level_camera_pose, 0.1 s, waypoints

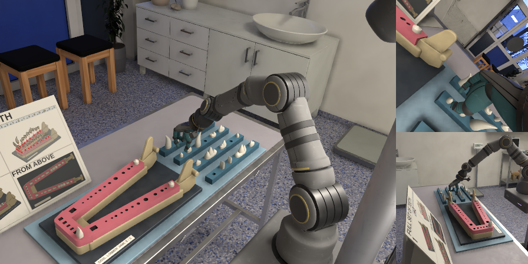R -9 724 1026, 0 100 0, -77 0 63, 14, tips 13 21 104, 13 58 105, 5 36 62. Base. Camera 1608, 4 54 84, 100 -7 0
R498681507500600500423500563014t500500500i500500500m500500500 B500500500

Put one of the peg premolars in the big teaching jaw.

R498686507500600500423500564014t500501500m500501499 B500500501
